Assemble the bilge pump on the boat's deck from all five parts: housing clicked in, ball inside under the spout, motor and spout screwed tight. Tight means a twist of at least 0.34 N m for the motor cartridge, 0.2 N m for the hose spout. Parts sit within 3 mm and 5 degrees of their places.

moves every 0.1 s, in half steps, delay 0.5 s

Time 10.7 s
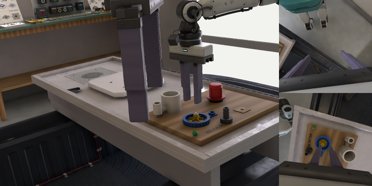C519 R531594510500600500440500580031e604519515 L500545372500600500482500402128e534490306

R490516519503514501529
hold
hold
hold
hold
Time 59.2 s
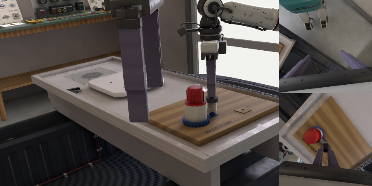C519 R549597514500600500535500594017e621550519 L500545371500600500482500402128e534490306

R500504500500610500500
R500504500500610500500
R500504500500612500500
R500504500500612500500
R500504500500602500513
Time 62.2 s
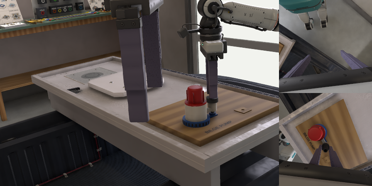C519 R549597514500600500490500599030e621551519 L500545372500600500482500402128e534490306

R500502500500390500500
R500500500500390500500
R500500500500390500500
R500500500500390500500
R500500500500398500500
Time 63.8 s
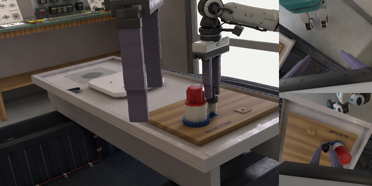C519 R549597514499600500430499428030e621551519 L500545372500600500482500402128e534490306

R500500500500546500500
R500500500500592500500
R500500500500608500500
R500500500500610500500
R500500500500612500500
R500500500500610500500
R500500500500610500500e503492501
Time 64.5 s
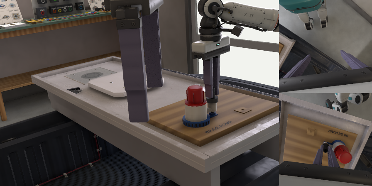C519 R549597514500600500415500447017e621551519 L500545372500600500482500402128e534491306

R500500500500610500500
R500502500500610500500
R500502500500612500500
R500502500500612500500
R500502500500610500500
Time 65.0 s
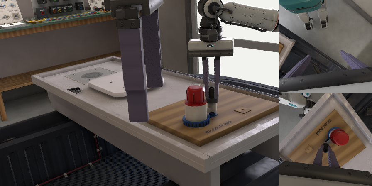C519 R549597514500600500411500546017e621550519 L500545372500600500482500402128e534490306

R500502500500610500500
R500502500500610500500
R500502500500610500500
R500502500500610500500
R500502500500612500500
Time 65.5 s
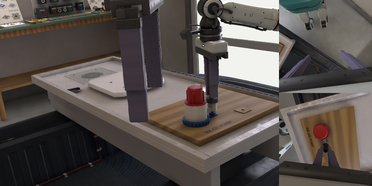C519 R549597514500600500485500599017e621550519 L500545372500600500482500402128e534490306

R500502500500612500500
R500502500500610500500
R500504500500610500500e503496501
R500504500500610500500
R500504500500610500500
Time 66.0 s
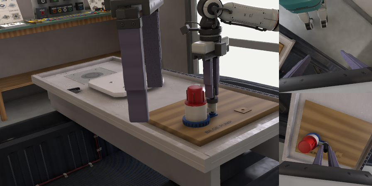C519 R549597514500600500577500564017e621550519 L500545371500600500482500402128e534490306

R500504500500610500500
R500504500500604500513
R500504500500566500500
hold
hold
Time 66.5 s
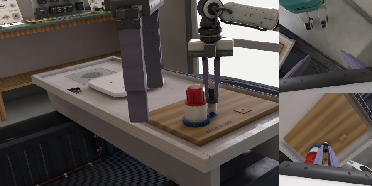C519 R549597514500600500594500465017e621550519 L500545371500600500482500402128e534491306

R500498500500492500500
R500498500500454500500
R500498500500412500500
R500500500500394500500
R500500500500392500500
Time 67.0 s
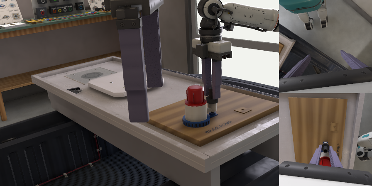C519 R549598514500600500548500413030e621551519 L500545372500600500482500402128e534491306

R500498500500390500500
R500498500500390500500
R500500500500390500500
R498500501500390500500e503496501
R500500500500392500500
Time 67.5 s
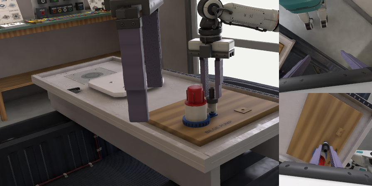C519 R549598514500600500587500450030e621551519 L500545372500600500482500402128e534491306

R500500500498392501500
R500500500498390501500
R500500500500390500500
R500500500500390500500
R500500500500390500500
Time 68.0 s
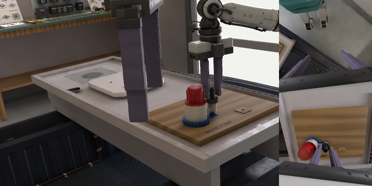C519 R549597514500600500587500550030e621550519 L500545372500600500482500402128e534491306

R500500500500392500500e503494501
R500500500500392500500
R500500500500390500500
R500500500498390501500
R500500500500390500500
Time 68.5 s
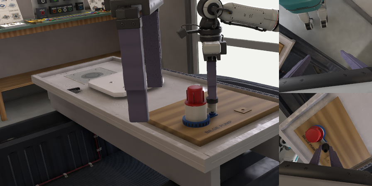C519 R549597514500600500502500600030e621551519 L500545372500600500482500402128e534491306

R500500500500392500500
R500500500500392500500
R500500500500390500500
R500500500500390500500
R500500500500398500500
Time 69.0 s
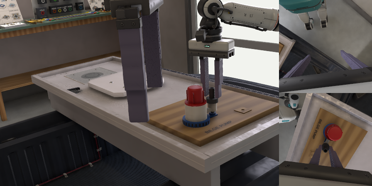C519 R549597514500600500410500544030e621551519 L500545372500600500482500402128e534490306

R500500500500436500500
hold
hold
R500500500500500500477
hold
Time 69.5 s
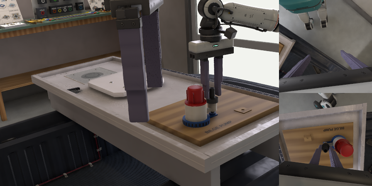C519 R549597514499600500411499454030e621551519 L500545372500600500482500402128e534490306

hold
hold
hold
hold
hold
hold
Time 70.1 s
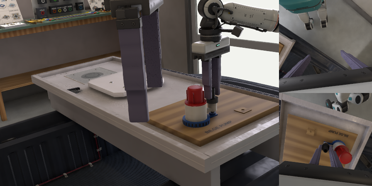C519 R549597514499600500428499431030e621551519 L500545372500600500482500402128e534490306

R500500500500544500500
R500500500500588500500
R500500500500604500500
R500500500500604500500e498488501
R500500500500604500500
R500502500500604500500
R500502500500604500500
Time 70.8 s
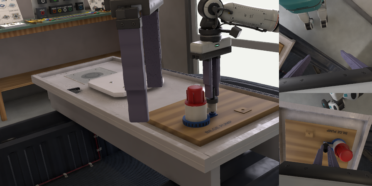C519 R549597514500600500409500458017e621551519 L500545372500600500482500402128e534490306

R500502500500604500500
R500502500500604500500
R500502500500604500500
R500502500500604500500
R500502500500606500500
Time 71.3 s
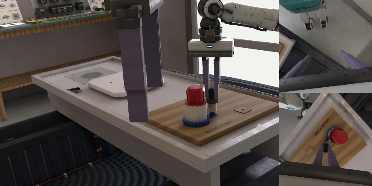C519 R549598514500600500415500552017e621550519 L500545372500600500482500402128e534490306

R500502500500606500500
R500502500500608500500
R502502499500608500500
R502504499500608500500
R500504500500608500500
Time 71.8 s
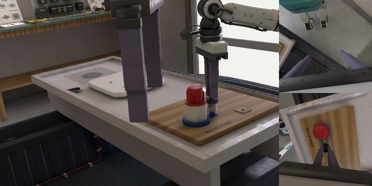C519 R549598514500600500495500600018e621550519 L500545371500600500482500402128e534490306

R500504500500610500500
R500504500500610500500
R502504499500608500500e503492501
R500502500500606500500
R499502498497604499500
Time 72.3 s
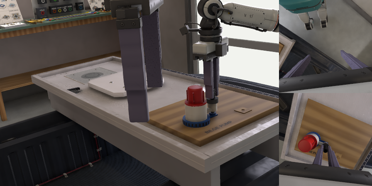C519 R549598514500600500573500568018e621551519 L500545371500600500482500402128e534490306

R500502500498588501500
R500502500500566500500
R500502500502538499500
hold
hold
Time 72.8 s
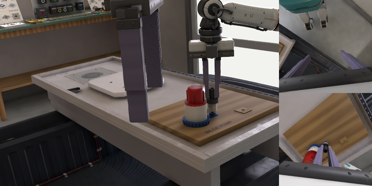C519 R549598514500600500597500476019e621550519 L500545371500600500482500402128e534491306

hold
R498502501500502500518
hold
R500502500500500500500
hold
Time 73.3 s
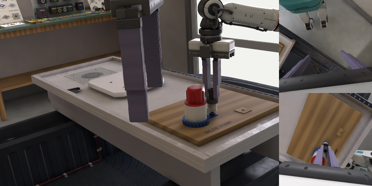C519 R549598514500600500581500442017e621550519 L500545371500600500482500402128e534490306

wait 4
R498478501
R501456502
R504432500
R508420498
R512436497
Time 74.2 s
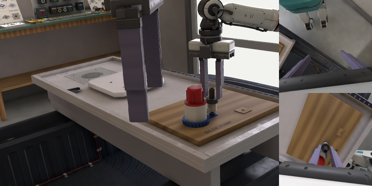C519 R549598514500600500581500442035e622550519 L500545372500600500482500402128e534491306

R512464497
R511482498
R506490499
hold
hold
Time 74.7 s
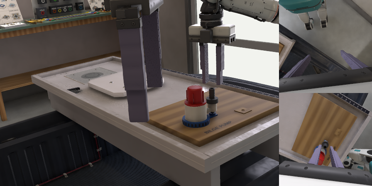C519 R550585514499600500581500442035e620546519 L500545372500600500482500402128e534490306

hold
hold
R500498500 L500498500
R500488500e500486500 L500486500e500486500
R500470500e500470500 L500470500e500470500
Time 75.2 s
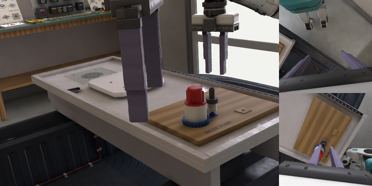C519 R552579513500600500581500442035e619545519 L500545372500600500482500402128e534491306

R500458500e500458500 L500458500e500460500
R500454500e500456500 L500454500e501458502
R500458500e500460500 L500458500e500460500
R500470500e500468500 L500470500e499464498
Re500484500 L500488500
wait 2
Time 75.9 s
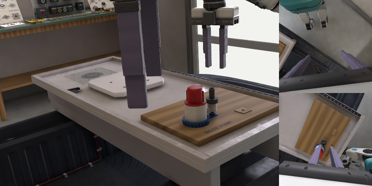C519 R552573513500600500581500442035e619539519 L500539371500600500482500402128e534485306

R500498500
hold
hold
hold
hold
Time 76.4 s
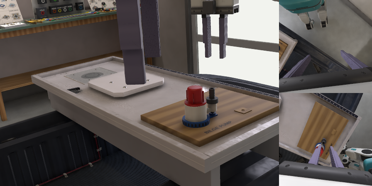C519 R552567513500600500581500442035e619532519 L500533372500600500482500402128e534478306

hold
hold
hold
hold
hold
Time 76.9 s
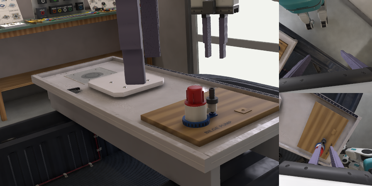C519 R552566513500600500581500442035e619532519 L500533372500600500482500402128e534478306

hold
hold
hold
hold
hold
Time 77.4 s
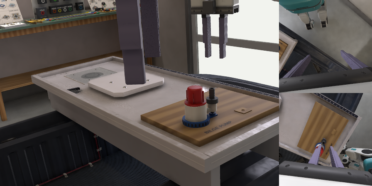C519 R552566513500600500581500442035e619532519 L500533372500600500482500402128e534478306

done
